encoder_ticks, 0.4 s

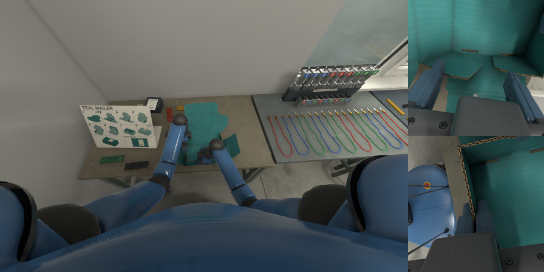R joints -21 0 97 23 -88 -67, 414 6 49, 1 42 -91, 100 -1 0, 8. L joints -16 19 85 1 -106 -75, 519 84 96, -5 0 -100, -100 3 5, 85. Torso joints 727. Base. Camera 96 -6 858, 53 -4 -85, -7 -100 0
1809,2049,3154,2311,1051,1283,8,1865,2263,3013,2061,836,1190,85,727,0,0,2048

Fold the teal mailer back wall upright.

1809,2053,3145,2308,1059,1292,0,1853,2203,3066,2062,839,1201,84,726,0,0,2048
